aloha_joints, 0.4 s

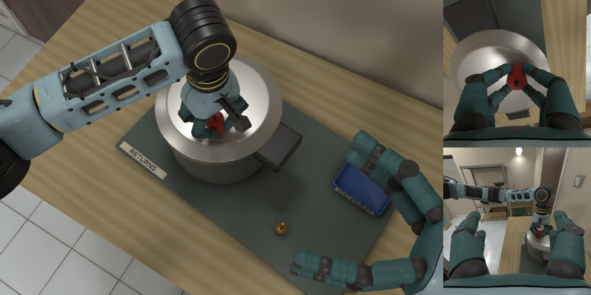R joints 34 19 -1 102 -74 89 -133, 476 -89 436, -1 100 -7, 100 1 -4, 112, tips 19 -66 131, 19 66 131, -19 66 131, -19 -66 131. L joints 72 18 -62 62 63 -100 13, 588 133 211, 0 0 -100, -91 41 0, 14, tips 19 14 130, 19 -16 130, -19 -13 130, -19 14 131. Torso joints 794. Base. Camera 344 -61 807, 32 24 -92, 51 -86 -5
[1.252, 0.308, -1.077, 1.079, 1.107, -1.750, 0.229, 0.13, 0.019, 0.014, 0.130, 0.019, -0.016, 0.130, -0.019, -0.013, 0.130, -0.019, 0.014, 0.131, 0.585, 0.331, -0.016, 1.772, -1.293, 1.546, -2.330, 1.00, 0.019, -0.066, 0.131, 0.019, 0.066, 0.131, -0.019, 0.066, 0.131, -0.019, -0.066, 0.131, 0.794, 0.000, 0.000, 0.000]

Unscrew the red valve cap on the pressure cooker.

[1.301, 0.331, -1.174, 1.085, 1.196, -1.708, -0.796, 0.13, 0.019, 0.014, 0.130, 0.019, -0.016, 0.131, -0.019, -0.013, 0.130, -0.019, 0.014, 0.131, 0.583, 0.331, -0.015, 1.774, -1.293, 1.546, -2.329, 1.00, 0.019, -0.066, 0.131, 0.019, 0.066, 0.131, -0.019, 0.066, 0.131, -0.019, -0.066, 0.131, 0.794, 0.000, 0.000, 0.000]
